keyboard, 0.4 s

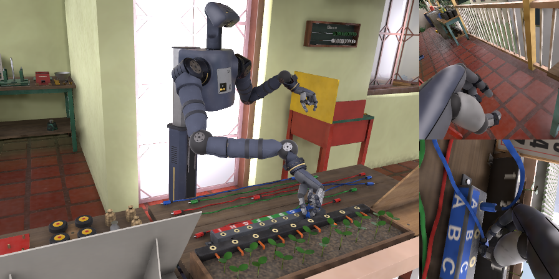R 349 563 959, -22 76 -62, 97 10 -22, 1, tips 15 36 124, 16 59 125, 7 44 66, -10 40 59, -21 40 54. L 559 397 1746, 22 92 -33, -97 18 -13, 15, tips 15 -26 124, 15 -67 125, 6 -43 75, -10 -40 66, -21 -39 60. Base. Camera 611, 1 32 95, 100 -4 0

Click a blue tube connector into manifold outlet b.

R> r11 i8 e7 l8 x1 middle 0 0 -1 ring 0 1 -1 little 0 1 -1
